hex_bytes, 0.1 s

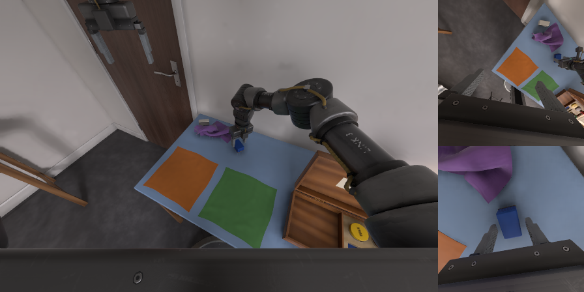R 107 606 504, 0 100 0, 91 0 42, 59. L -266 180 475, 0 100 0, 100 0 0, 110. Base. Head 0 52. Camera 648, 0 78 62, 100 0 0

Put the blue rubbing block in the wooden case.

8027FE82580080080075A800800800800800800000800800800800800
